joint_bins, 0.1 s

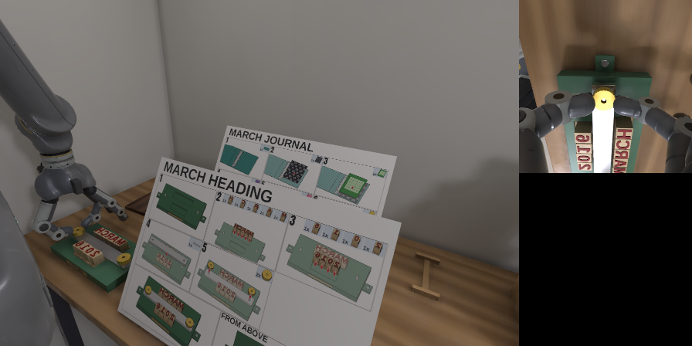R joints -80 47 -20 115 31 29 13, 276 421 840, -1 0 -100, 98 18 -1, 19, tips 0 -24 158, 30 102 172, 0 19 160, -30 100 174. Torso joints 839. Base. Camera 159 -292 1265, 67 62 -42, 69 -73 2

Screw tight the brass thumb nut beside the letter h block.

121 130 120 129 137 131 151 6 128 127 128 128 128 128 128 129 129 128 127 129 128 128 128 128
